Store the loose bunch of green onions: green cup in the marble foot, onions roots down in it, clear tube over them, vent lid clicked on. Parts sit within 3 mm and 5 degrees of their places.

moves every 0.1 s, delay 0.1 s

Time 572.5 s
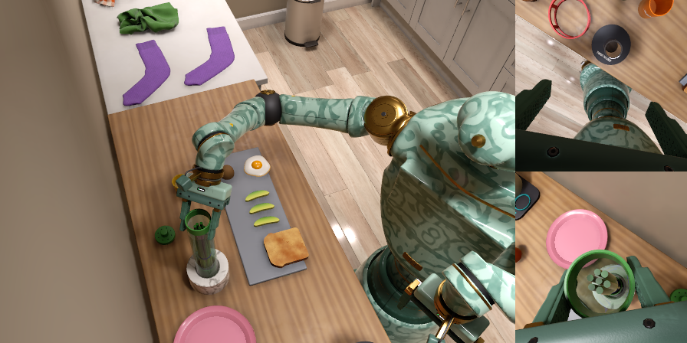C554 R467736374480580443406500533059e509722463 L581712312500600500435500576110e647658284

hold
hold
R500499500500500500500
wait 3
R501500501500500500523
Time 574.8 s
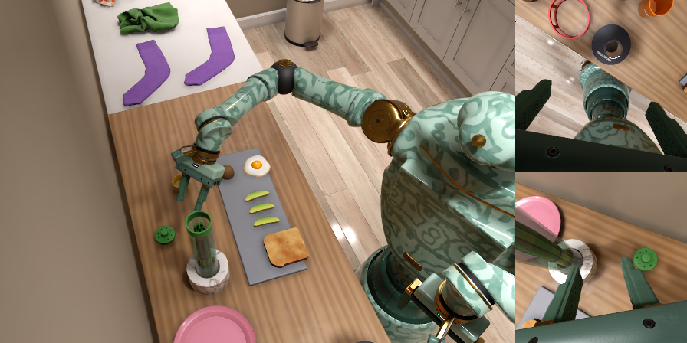C554 R457751403467581452418500557046e520715485 L581712312500600500435500576110e647658284

R478549521499515501500
R479548521499514501500
R480545519499511501500
R482541514499508501500
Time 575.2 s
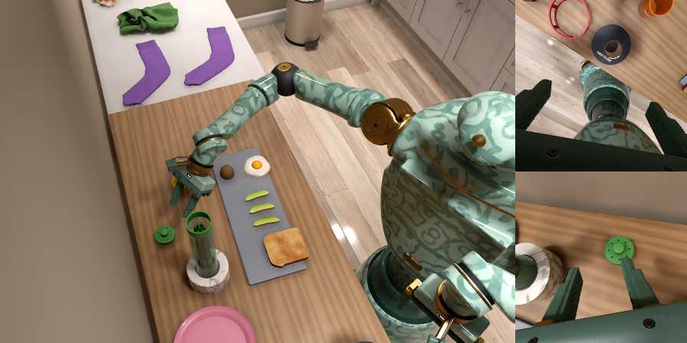C554 R447772412457580458430500572046e521718486 L581712312500600500435500576110e647658284

R485531506500505501500
R489521498
R494510496
R499503498
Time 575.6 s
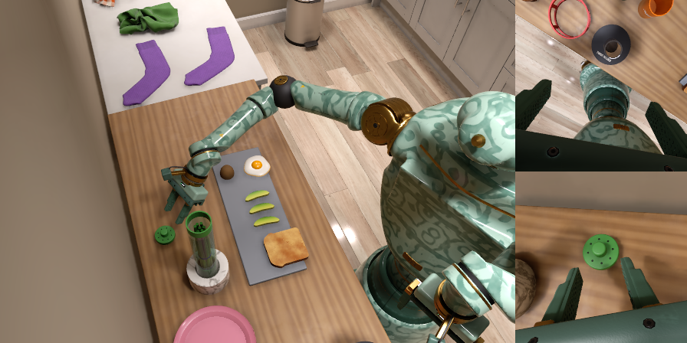C554 R442784414455580460435500576046e521726482 L581712312500600500435500576110e647658284

hold
hold
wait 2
R500499500
R499499500
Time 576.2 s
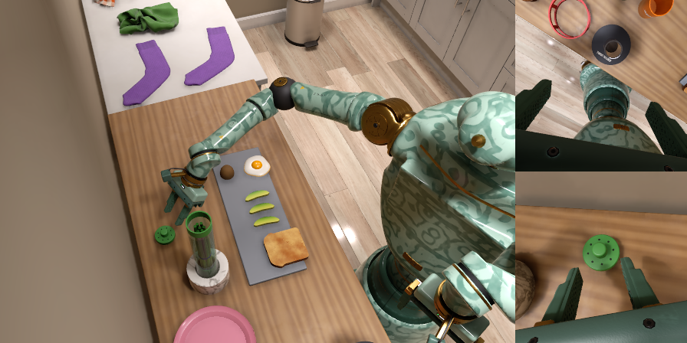C554 R441784414454580461435500576046e520727482 L581712312500600500435500576110e647658284

hold
hold
hold
R495505495
R490513489
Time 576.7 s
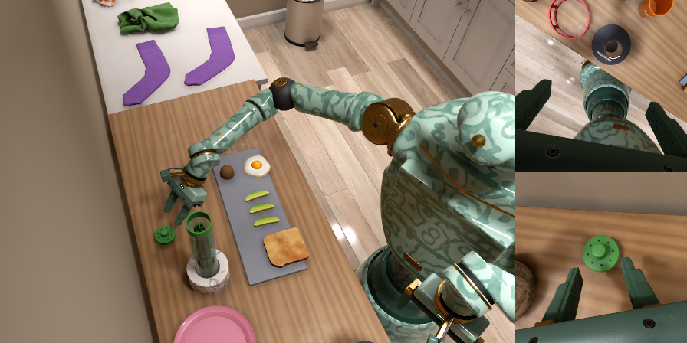C554 R441784414454580461435500576046e520727481 L581712312500600500435500576110e647658284

R487519486
R486521487
R489518490
R493512494
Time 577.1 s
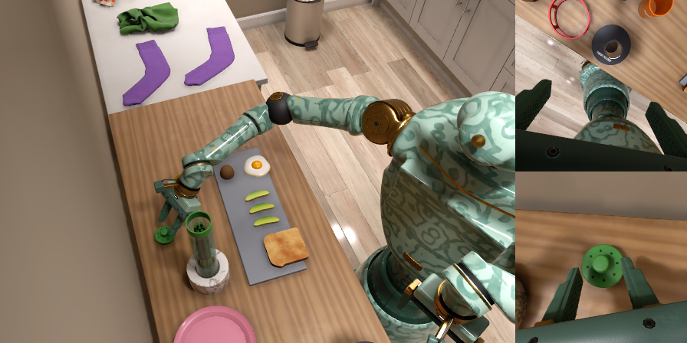C554 R436792409455580461434500576046e518735473 L581712312500600500435500576110e647658284

R497506497
hold
R500500500
hold
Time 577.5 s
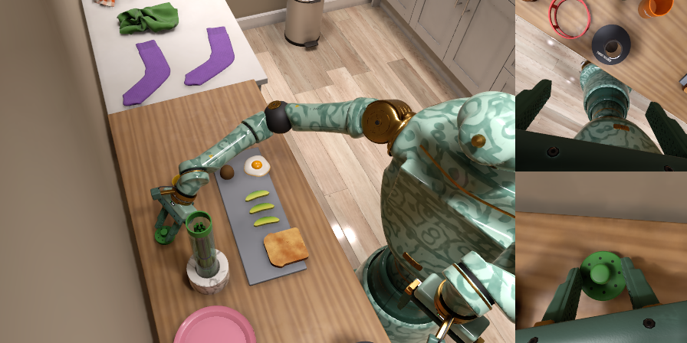C554 R434795407454580461435500576046e517738469 L581712312500600500435500576110e647658284

hold
R500500500500500500460
R500500500500500500460
R501500500500500500468
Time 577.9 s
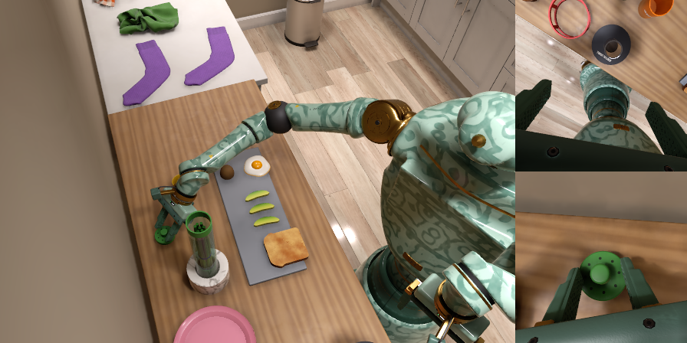C554 R434795407454580461435499576032e517738469 L581712312500600500435500576110e647658284

hold
R501495500
R501485500
R501471500
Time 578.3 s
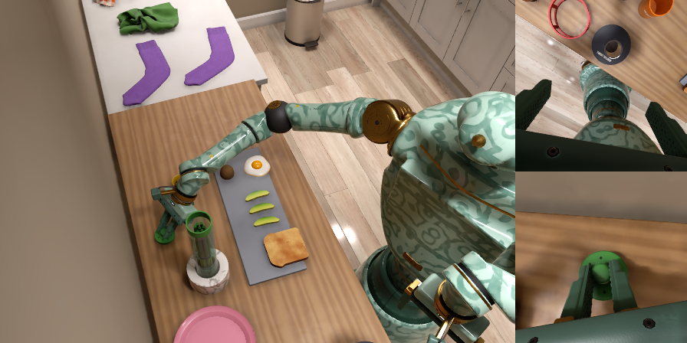C554 R434794407454580461435500576020e517737470 L581712312500600500435500576110e647658284

R502458499500498500500
R505450497500496500500
R507446496500493500500
R508447495500490500500
